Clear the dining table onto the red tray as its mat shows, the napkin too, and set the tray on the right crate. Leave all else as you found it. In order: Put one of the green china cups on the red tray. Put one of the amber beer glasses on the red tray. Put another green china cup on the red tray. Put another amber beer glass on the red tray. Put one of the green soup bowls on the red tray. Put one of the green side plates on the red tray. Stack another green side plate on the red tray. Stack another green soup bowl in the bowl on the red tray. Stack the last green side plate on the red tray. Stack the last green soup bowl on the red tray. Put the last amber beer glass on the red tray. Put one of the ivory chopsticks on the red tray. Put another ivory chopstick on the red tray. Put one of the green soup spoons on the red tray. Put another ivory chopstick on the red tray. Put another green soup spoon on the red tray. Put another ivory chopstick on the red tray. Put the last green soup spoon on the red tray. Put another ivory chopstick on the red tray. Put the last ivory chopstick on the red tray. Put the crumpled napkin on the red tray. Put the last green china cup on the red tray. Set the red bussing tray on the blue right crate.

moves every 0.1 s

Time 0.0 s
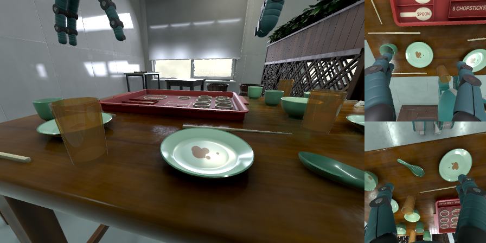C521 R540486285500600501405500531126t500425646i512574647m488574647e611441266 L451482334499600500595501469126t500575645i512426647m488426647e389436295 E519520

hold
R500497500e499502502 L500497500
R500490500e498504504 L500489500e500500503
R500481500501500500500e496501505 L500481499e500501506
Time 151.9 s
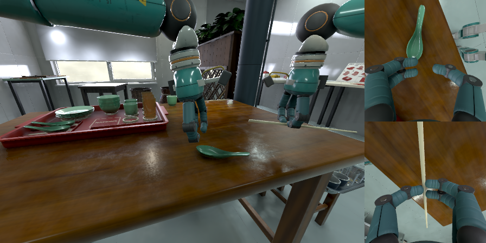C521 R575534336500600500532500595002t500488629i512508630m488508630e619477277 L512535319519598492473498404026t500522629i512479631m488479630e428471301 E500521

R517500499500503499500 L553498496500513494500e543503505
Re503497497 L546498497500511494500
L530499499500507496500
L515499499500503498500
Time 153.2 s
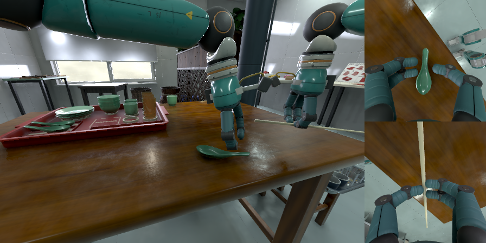C521 R578534336500600500533500594002t500488629i512508630m488508630e621476275 L530540318525596489458500409026t500522629i512479631m488479630e445475302 E500521

L499523500
L500518500
L500512500
L499506500
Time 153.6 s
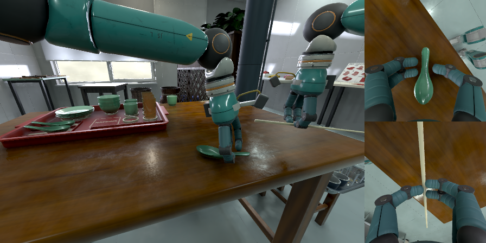C521 R578534336500600500533500594002t500488629i512508630m488508630e621476275 L530547318525596489457500410026t500522629i512479631m488479630e446479301 E500521

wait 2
L500500500
Lt500495500i500504500m500504500
Lt500494500i500505500m500505500
Li500505500
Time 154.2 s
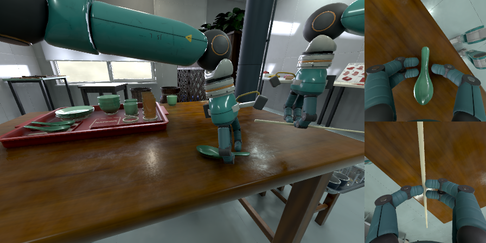C521 R578534336500600500533500594002t500488629i512508630m488508630e621476275 L530548318525596489457500410020t500519629i512481631m488481630e446480301 E500521

Li500505500m500505500
Lt500498500i500505500m500505500
Li500505500m500505500
Lt500497500i500505500m500505500
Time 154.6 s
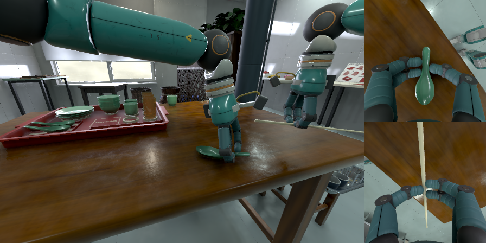C521 R578534336500600500533500594002t500488629i512508630m488508630e621476275 L530548318525596489457500410012t500516629i512487631m488486631e446480301 E500521

Lt500501500i500505500m500499500
Lt500500499i500500499m500500499
Lt500498498i500501498m500501499
hold
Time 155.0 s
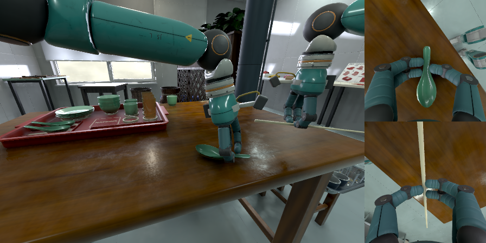C521 R578534336500600500533500594002t500488629i512508630m488508630e621476275 L530547318525596489457500410010t500516629i512489630m488487630e446480301 E500521

Lt500497499i500502499m500503499
hold
hold
Li500503499
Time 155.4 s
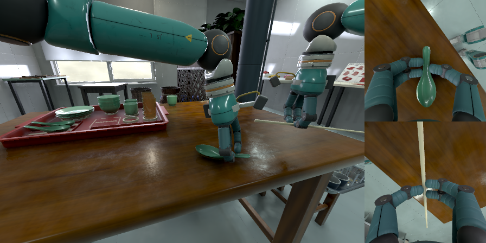C521 R578534336500600500533500594002t500488629i512508630m488508630e621476275 L530547318525596489457500410009t500515629i512489630m488488630e446480301 E500521

hold
hold
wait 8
L500496500
L500491500
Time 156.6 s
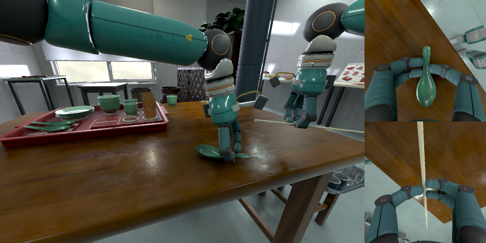C521 R578534336500600500533500594002t500488629i512508630m488508630e621476275 L530547318525596489457500410009t500515629i512489630m488489630e445479301 E500521

L500486500
L499485500500498500500
L492486502499488500500
L484489502499477500500
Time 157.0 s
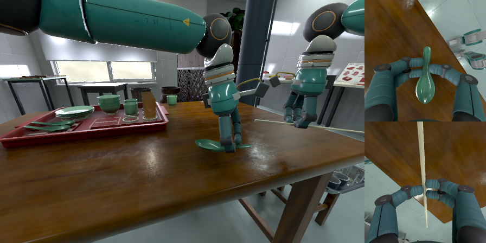C521 R578534336500600500533500594002t500488629i512508630m488508630e621476275 L528541318526596490464500407009t500515629i512489630m488489630e443476302 E500521

L477493503500470500500
R500499500 L474496503500466500500
L473498503499465500500
L473498503499465500500
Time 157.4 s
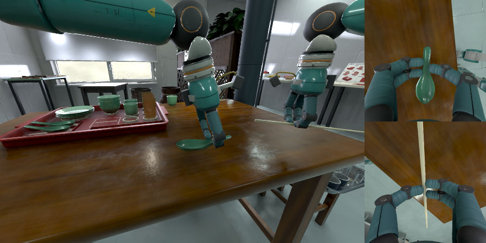C521 R578534336500600500533500594002t500488629i512508630m488508630e621476275 L518539320528596504513500401009t500515629i512489630m488489630e430473301 E500521

L472497503499465500500
L472497504499465501500
L473498504500464501500
L473498503500464500500
